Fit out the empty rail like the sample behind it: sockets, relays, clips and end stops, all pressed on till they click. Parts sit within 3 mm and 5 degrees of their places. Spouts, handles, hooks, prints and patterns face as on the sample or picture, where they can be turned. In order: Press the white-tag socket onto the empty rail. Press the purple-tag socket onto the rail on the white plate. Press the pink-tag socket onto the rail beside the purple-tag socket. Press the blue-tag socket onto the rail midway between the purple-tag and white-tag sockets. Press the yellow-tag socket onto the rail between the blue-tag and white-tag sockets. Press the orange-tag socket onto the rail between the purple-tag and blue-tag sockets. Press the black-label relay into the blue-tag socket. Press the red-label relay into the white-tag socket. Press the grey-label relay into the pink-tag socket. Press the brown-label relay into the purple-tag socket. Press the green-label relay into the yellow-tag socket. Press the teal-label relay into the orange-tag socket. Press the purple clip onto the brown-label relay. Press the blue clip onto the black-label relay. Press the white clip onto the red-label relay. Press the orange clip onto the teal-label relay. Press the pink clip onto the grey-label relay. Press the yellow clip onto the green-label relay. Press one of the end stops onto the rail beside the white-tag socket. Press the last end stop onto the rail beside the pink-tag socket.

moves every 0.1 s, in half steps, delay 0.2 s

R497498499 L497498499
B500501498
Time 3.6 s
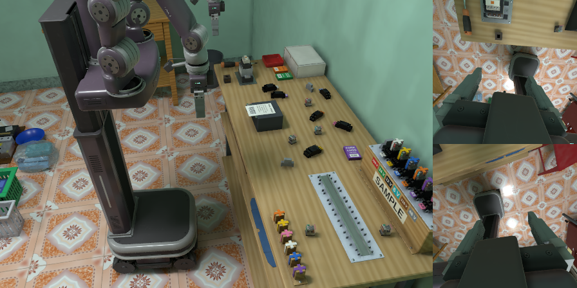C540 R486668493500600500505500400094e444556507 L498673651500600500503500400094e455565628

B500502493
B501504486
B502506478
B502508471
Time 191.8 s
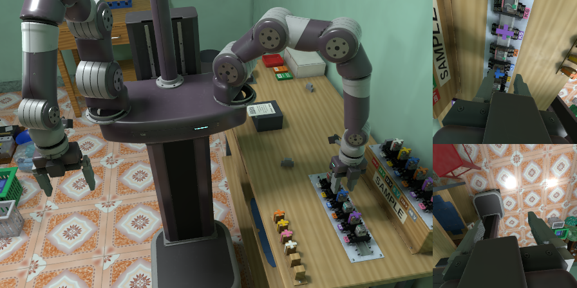C540 R406667407500600500401500484094e415558451 L594722447500600500401500485048e574597457

L413506424
L413508424
L411508425
L412508427500500500500
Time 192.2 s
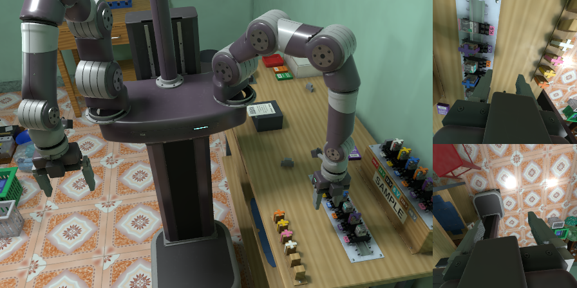C540 R406668407500600500401500484094e415558451 L579722433501600500401501485052e564596442

L417508428
L428512437
L441518450
L465524472
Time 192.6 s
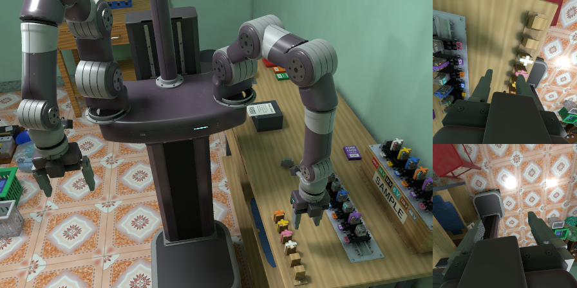C540 R406668407500600500401500484094e415558451 L558724415501600501401501485052e549598429

L484526490498502501500
L495518498
hold
hold
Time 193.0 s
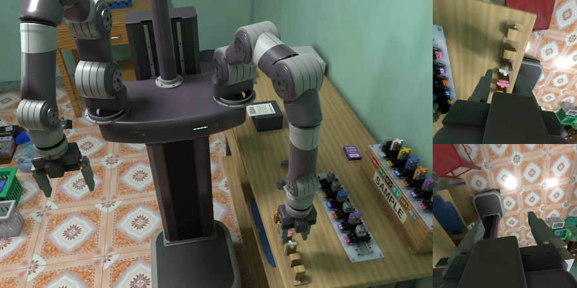C540 R406668407500600500401500484094e415558452 L550729408501600500401501486052e543603423

hold
L499516503
L499532503501498502500
L498536501
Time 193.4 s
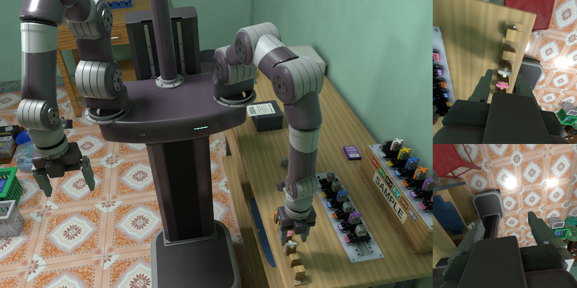C540 R406668407500600500401500484094e415558452 L550730408501600500401501486052e543603423

L498530501
L499522503
L499514503
L499508503
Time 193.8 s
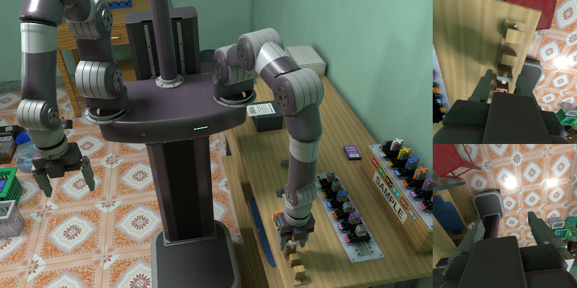C540 R406668407500600500401500484094e415558451 L550737408500600501401500485052e544610421

L499504503
L500502500
hold
hold
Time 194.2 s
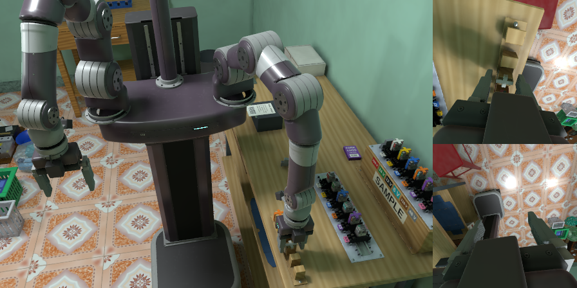C540 R406668407500600500401500484094e415558452 L550739408500600501401500485052e544613421

L499498503498500501460
L499498503498500501460
L501498502500500500463
hold
